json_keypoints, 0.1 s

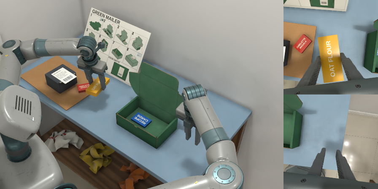R 657 -147 164, 14 2 -99, 20 -98 1, 32. L 569 396 133, 17 9 -98, 43 -90 -1, 57. Base. Camera -82 -721 1237, 47 57 -67, 77 -64 0
{"right": {"points": [641.0, -149.2, 283.2, 652.2, -121.5, 164.2, 662.4, -172.0, 164.5]}, "left": {"points": [548.4, 384.3, 250.8, 585.5, 361.0, 132.7, 552.6, 430.2, 133.6]}, "base": [0.0, 0.0, 0.000]}

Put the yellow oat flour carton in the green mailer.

{"right": {"points": [640.9, -149.4, 283.3, 652.1, -121.5, 164.3, 662.3, -172.0, 164.6]}, "left": {"points": [570.0, 310.8, 247.9, 600.7, 279.1, 130.2, 585.2, 352.3, 130.3]}, "base": [-0.1, -0.1, 0.000]}
